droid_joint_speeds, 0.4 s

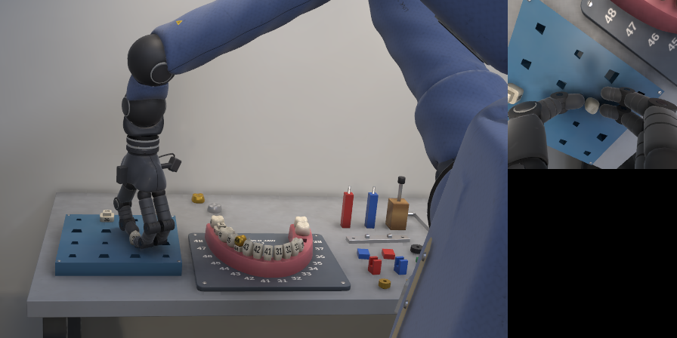R joints -39 132 22 109 -56 21 -8, 692 -496 831, 1 0 -100, -83 56 -1, 24, tips 0 -24 159, 15 22 160, -15 23 160. Torso joints 511. Base. Camera 94 777 1420, 27 -92 -30, -95 -31 7

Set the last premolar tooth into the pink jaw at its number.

[0.00, 0.00, 0.00, 0.00, 0.00, 0.00, 0.00, 0.91, 0.000, 0.014, 0.001, 0.000, -0.012, 0.000, 0.000, -0.012, 0.000, 0.000, 0.000, 0.000, 0.000]
